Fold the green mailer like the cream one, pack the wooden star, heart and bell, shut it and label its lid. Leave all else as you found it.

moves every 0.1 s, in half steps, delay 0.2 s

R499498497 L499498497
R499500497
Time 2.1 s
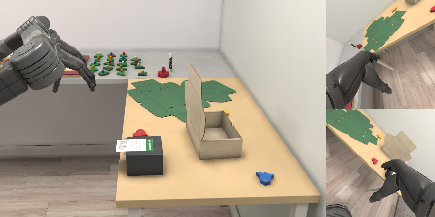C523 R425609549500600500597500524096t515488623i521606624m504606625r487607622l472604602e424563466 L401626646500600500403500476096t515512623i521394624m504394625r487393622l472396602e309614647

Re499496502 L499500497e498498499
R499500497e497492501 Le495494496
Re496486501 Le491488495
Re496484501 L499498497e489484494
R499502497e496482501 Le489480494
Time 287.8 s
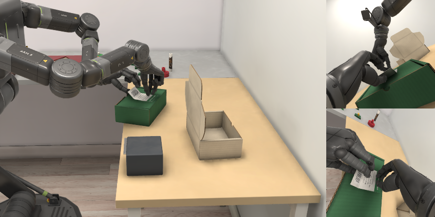C523 R486637609500600500554500584005t515537624i524557625m506557626r490540566l479539560e423595530 L471635615579553469451585519027t515475625i524433625m506434625r490460566l478461559e412589701

R496514501 Lt500499500
R498512499
L496498501e503494499
Rm501501500 L491498501
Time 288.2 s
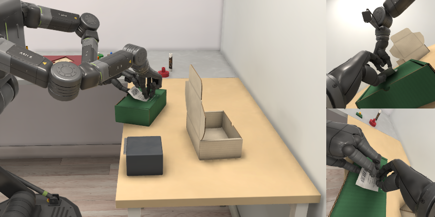C523 R485640610501600500554499584005t515536624i524557625m506556625r490540566l479539560e422596530 L471634615579553469451585519024t515473624i524433625m506434625r490460566l478461560e412589701

L486496504t501500500
Ri500501501 L486496504
hold
Rt498501501m500501501
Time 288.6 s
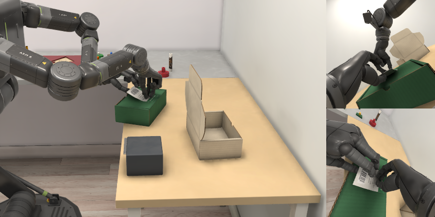C523 R485640610500600501554499584005t515536624i524556625m507557625r490540566l479539560e422596530 L470634616579553469451585519025t515473625i524433625m506434625r490460566l478461560e412588701

L494498500
hold
Rt497501500
Rt497501499
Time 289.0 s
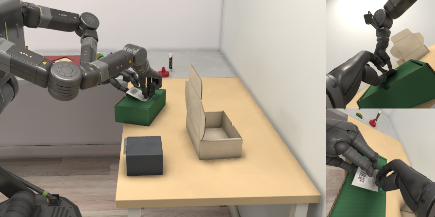C523 R485640610500600501554499584005t516537625i524557626m507557625r490540566l479539560e422596530 L469634616579553469451585519025t515473625i524433625m506434625r490460566l478461560e412588702

R499514497m499500500
R499518497
R497520495 L500498500503500509500
L503498499508500521500
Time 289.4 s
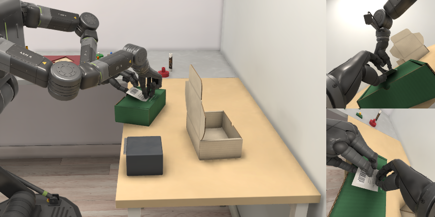C523 R485640610500600501554499584005t516537625i524557626m506557625r490540566l479539560e422596530 L469634616579553469451585519025t515473624i524433625m506434625r490460566l478461560e411588702

Rt498500500i500501500 L504498499511502531500e505458510
L503498499512500535500
Rm501501501 L503500499512500535500
Rt499499500 L501500498512500535500e511448499
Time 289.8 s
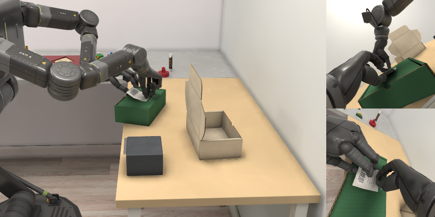C523 R485640610501600501554499584004t514538624i523557625m506557625r490540566l479539560e422597530 L469635616571565472440576523024t515473624i524433625m506434625r490460566l478461560e412582704

Ri501500500 L500500500510500533500
L496500499509500530500
L496500499506500521500
hold
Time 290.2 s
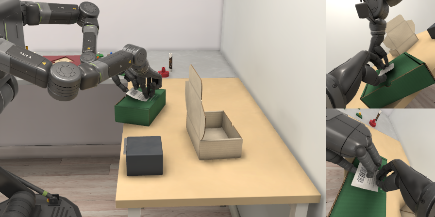C523 R485640610501600501554499584004t514538624i523557625m506556625r490540566l479539560e422597530 L468636616556579476426561527024t515473624i524433625m506434625r490460566l478461560e414575703

Rt499498501i500501500 L500498500501500503500
Rm500502501
Rt500498501
L498500499
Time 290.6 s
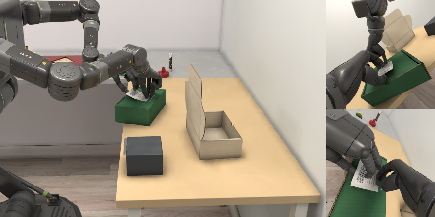C523 R485640610501600501554499584004t514538624i524557625m507556625r490540566l479539560e422597530 L468636617549585478420553529024t515473624i524433625m506434625r490460566l478461560e414571703

L493500502
Rt500497501 L486498506
L476496509e492496512
Rt500496501 L469490517e488488519
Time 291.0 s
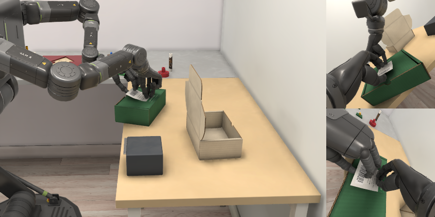C523 R485640610501600501554499584004t514538624i524557625m506557625r490540566l479539560e422597530 L467636617549585478420553529024t515473624i524433625m506434625r490460566l478461560e414572703

L462480532
Rm500502501 L461472548
Rm500502502 L465466569
Rt501496501 L474466582e419488583
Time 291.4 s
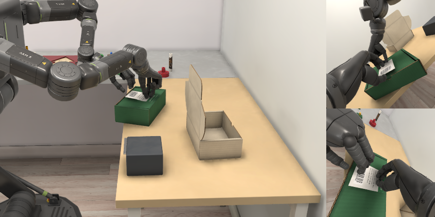C523 R485640610501600501554499584004t514538624i524557625m506557625r490540566l479539560e422597530 L461634621549585478420553529024t515473624i524433625m506434625r490460566l478461560e409569710

Rt501495501m500503502 L487470586e410490583
L496476572
L503486543
L501494515
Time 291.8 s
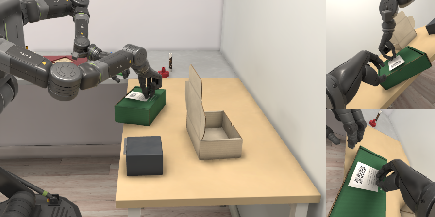C523 R485640610501600501554499584004t514537624i524557625m506556625r490540566l479539560e422597530 L456628634549584478420553529024t515473624i524433625m506434625r490460566l478461560e398567722

Rm500504502
hold
R497518495t502496502i500499501m500505502
hold
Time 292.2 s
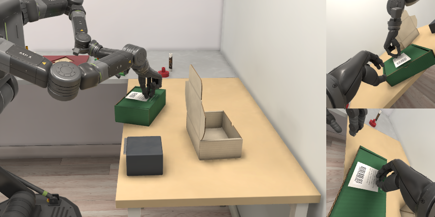C523 R485640610501600501554499584005t514537624i524557625m506556625r490540566l479539560e422597530 L456627640549585478421553529024t515473624i524433625m506434625r490460566l478461560e392567726

Ri499500500 L503500499
Rt502495501
L503500497
hold
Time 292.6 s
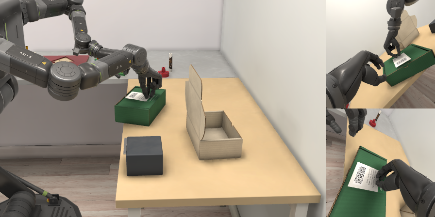C523 R485640610501600501554499584005t514537625i524556626m506558625r490540566l479539560e422597530 L456627640549585478420553529024t515473624i524433625m506434625r490460566l478461560e392567726

Ri501500500
Rt503495501
hold
R496510494m501503502
R496500494
R493488496
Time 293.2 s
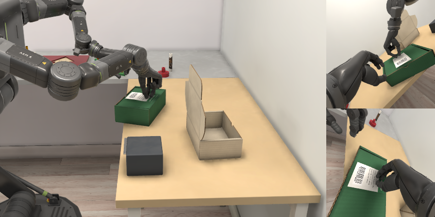C523 R485640611501600501554499584005t515536624i524556625m506557625r490540566l479539560e422597530 L457627640549585478420553529024t515473624i524433625m506434625r490460566l478461560e392567726

R492480498t500499501
R494480500t498503499m500501500
R496486499t498504499m500498499
Rm499497498
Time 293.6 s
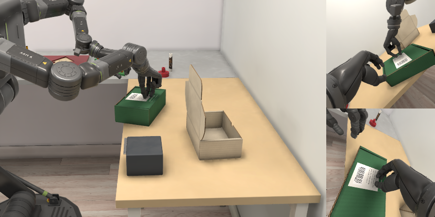C523 R484638610500600500554500584011t517532626i524557625m507560627r490540566l479539560e423596529 L457627640549585478420553529024t515473624i524433625m506434625r490460566l478461560e392567726

Rt499502500
hold
R491496501
R468494509500498500500
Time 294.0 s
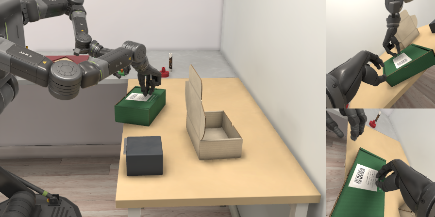C523 R484637610500600500554500584006t515536625i524557625m506557625r490540566l479539560e423595529 L457627640549585478420553529024t515473624i524433625m506434625r490460566l478461560e392567726

R451498514
R458506512
R478516503
R492522499
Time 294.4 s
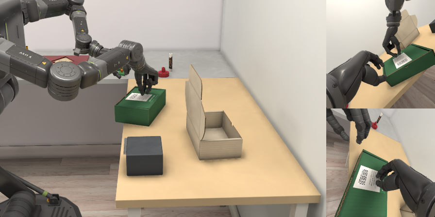C523 R478637612500600500553500585005t515537625i524557625m506557625r490540566l479539560e422597527 L457627640549585478420553529024t515473624i524433625m506434625r490460566l478461560e392567726

R496522499
R498512499
R499502497
R499490497
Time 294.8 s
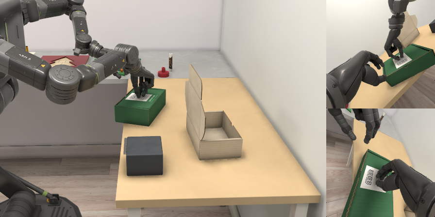C523 R477640613500600500553500585005t515537625i524557625m506557625r490540566l479539560e421598527 L457627640549585478420553529024t515473624i524433625m506434625r490460566l478461560e392567726

R491478501
R465474510e502488488
R447482514
R452500512
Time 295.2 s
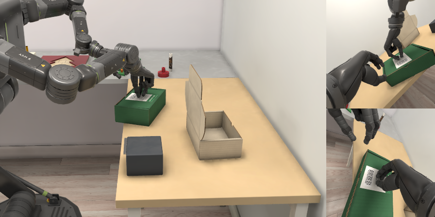C523 R476638613500600500553500585005t515537625i524557625m506557625r490540566l479539560e421597527 L457627640549585478420553529024t515473624i524433625m506434625r490460566l478461560e392567726

R475514505
R492522499
R501520498
R499512497
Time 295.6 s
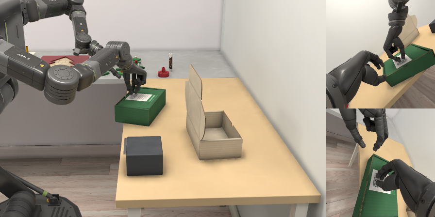C523 R469638615500600500553500585005t515537625i524557625m506557625r490540566l479539560e421598525 L457627640549585478420553529024t515473624i524433625m506434625r490460566l478461560e392567726

R499500497
R497488497
R498476499
R498476499
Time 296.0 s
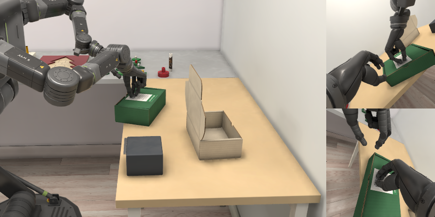C523 R469640615500600500553500585005t515537625i524557625m506557625r490540566l479539560e420599526 L457627640549585478420553529024t515473624i524433625m506434625r490460566l478461560e392567726

hold
hold
hold
R498494466
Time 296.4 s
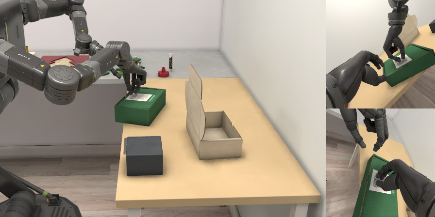C523 R469637615500600500553500585005t515537625i524557625m506557625r490540566l479539560e421598525 L457627640549585478420553529024t515473624i524433625m506434625r490460566l478461560e392567726

R497490436
R498494415
R497504423
R499518449500502500500
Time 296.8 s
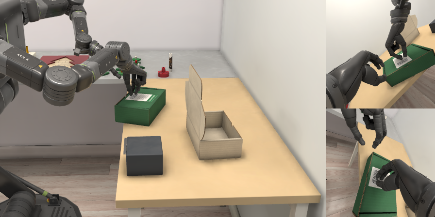C523 R469637610500600500553500585005t515537625i524557625m506557625r490540566l479539560e419598521 L457627640549585478420553529024t515473624i524433625m506434625r490460566l478461560e392567726

R500524479
R503516497
R510506501
R519500500
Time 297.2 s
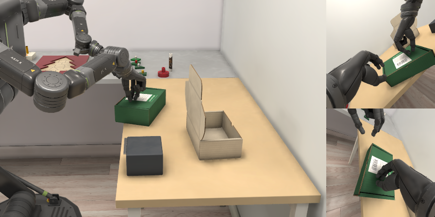C523 R469640600500600500554500584005t515537625i524557625m506557625r490540566l479539560e416599513 L457627640549585478420553529024t515473624i524433625m506434625r490460566l478461560e392567726

R528498498
R534498498
R538500500
R535500501
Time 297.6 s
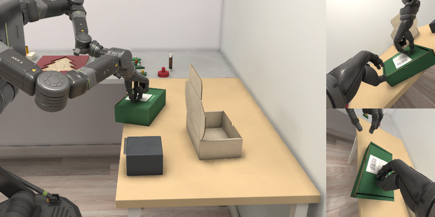C523 R473640600500600500554500584005t515537625i524557625m506557625r490540566l479539560e417599516 L457627640549585478420553529024t515473624i524433625m506434625r490460566l478461560e392567726

R532500500
R521500499t499500499
R513498498
R504488499
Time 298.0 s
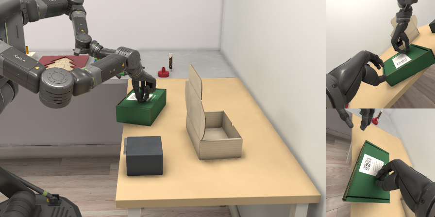C523 R479640600500600500554500584005t516537625i524556625m506557625r490540566l479539560e419598519 L457627640549585478420553529024t515473624i524433625m506434625r490460566l478461560e392567726

R501476498i500502500
R498476499i500501500
hold
R496496499
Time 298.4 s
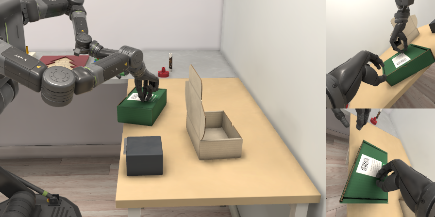C523 R481638600500600500554500584005t515537624i524557625m506557625r490540566l479539560e420596520 L457627640549585478420553529024t515473624i524433625m506434625r490460566l478461560e392567726

L498498499
hold
R492486485502504501500e495490482 L492514485499498496500
R481464460503510499500 L484544457500494487500
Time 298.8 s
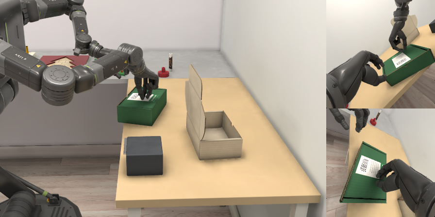C523 R481637600500600500554500584005t515537624i524557625m506557625r490540566l479539560e420596520 L457627640549585478420553529024t515473624i524433625m506434625r490460566l478461560e392567726

R469448433506516496500t500493500i500507500m500507500 L475570433498492480500
R461446412506516496500t500487500i500512500m500512500 L473580422497490478500e569606421
R458452401505514497500t500483500i500516500m500516500 L474576424495490477500e557606415
R458456396503512499500t500482500i500517500m500517500 L478570430496490480500e544598415
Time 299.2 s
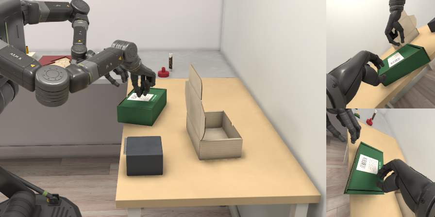C523 R477629590503600502561497579018t515531624i524563625m506564625r490540566l479539560e415594508 L454638630558579480425561525024t515473624i524433625m506434625r490460566l478461560e401580717

R456460395503510499500t500482500i500517500m500517500 L489558444497492484500e527580429
R456462395503508499500t500482500i500517500m500517500 L504546461497496489500e518556445
R456464395503508499500t500484500i500516500m500516500 L516530476498498493500
R458466396502508501500 L523514486
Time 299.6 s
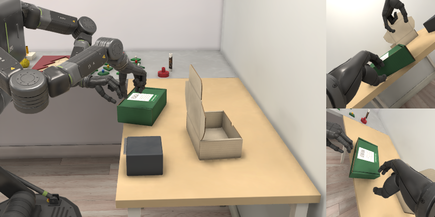C523 R469622570504600504566494575063t515508624i524586625m506586625r490540566l479539560e403590491 L453650619567572481431570519024t515473624i524433625m506434625r490460566l478461560e408596703

R466472418500506500500 L526502492
R481484454 L527498494
L532498493m500499500
R499498502 L536500493e513492485
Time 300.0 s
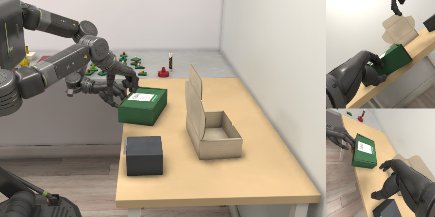C523 R463617555505600505569493572083t515498624i524596625m506596625r490540566l479539560e393586481 L457651617568571481432571519024t515473624i524433625m506434625r490460566l478461560e409597700

L536500493
L532498491
L523498495
L516498497
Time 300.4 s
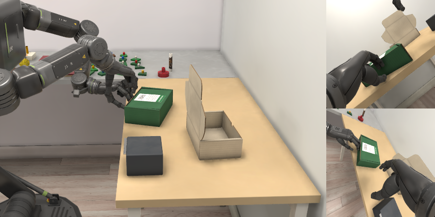C523 R463617554505600505569493572083t515498624i524596625m506596625r490540566l479539560e392586480 L464652615568571481432571519025t515473624i524433625m506433625r490460566l478461560e411596698

L497496501
L481492507
L474492508
L481494507
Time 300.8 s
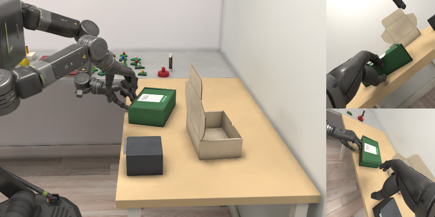C523 R463617554505600505569493572083t515498624i524596625m506596625r490540566l479539560e392586480 L465651615568571481432571519025t515473624i524433625m506433625r490460566l478461560e411596698

hold
hold
hold
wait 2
R499498504 L495496503
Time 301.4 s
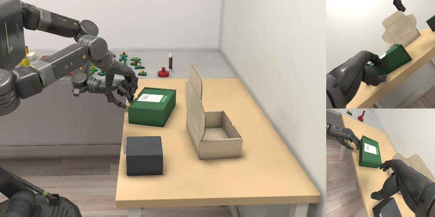C523 R463617554505600505569493572083t515498624i524596625m506596625r490540566l479539560e392586480 L463651615568571481432571519025t515473624i524433625m506433625r490460566l478461560e411596699

hold
L497496503
hold
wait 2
L492476512506504514500e505460518
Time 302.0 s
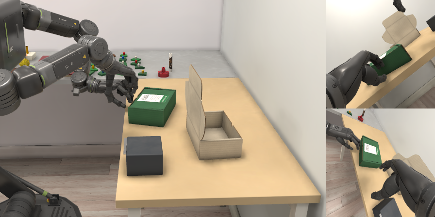C523 R463617554505600505569493572083t515498624i524596625m506596625r490540566l479539560e392586480 L462650616568571481432571519025t515473624i524433625m506433625r490460566l478461560e410596699

L484450524512508529500t500504500i500497500m500497500e502422540
L480424538515512538500t500509500i500492500m500491500e494388559
L479418546514512540500t500514500i500487500m500487500e482378563
L484408558514512540500t500516500i500484500m500484500e466366567
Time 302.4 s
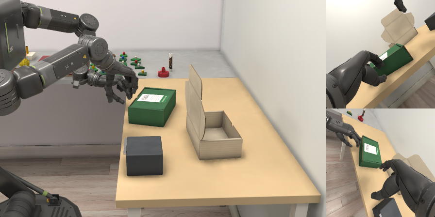C523 R463617554505600505569493572083t515498624i524596625m506596625r490540566l479539560e392586480 L461645618559579483425561524029t515475624i524431625m506431625r490460566l478461560e411590702

L485400567514510540500t500518500i500483500m500483500e449362566
Re500500500 L487396574513510538500t500516500i500485500m500485500e435360559
L488402570510510533500e427382550
Re501496498 L492432546506506521500e450426532
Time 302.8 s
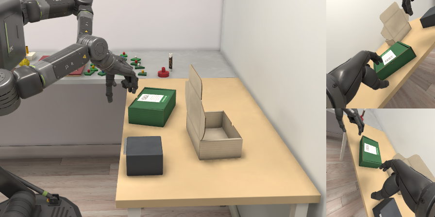C523 R463617555505600505569493572083t515498624i524596625m506596625r490540566l479539560e392586480 L456627631533594488413535536074t515498625i524408625m506408625r490460566l478461560e402559717

L496468520
hold
hold
hold
